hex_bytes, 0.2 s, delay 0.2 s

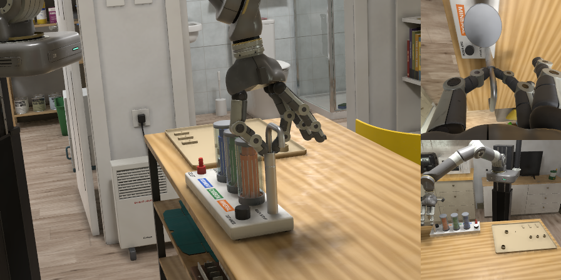R 87 357 1330, 14 98 -10, 96 -11 26, 4, tips 0 -14 174, 30 95 177, 0 14 177, -30 97 176. Base. Camera 534, -2 25 97, 100 7 0

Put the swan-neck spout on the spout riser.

80F7F5849800800800FFF800800800800800800800800800800800800800800800
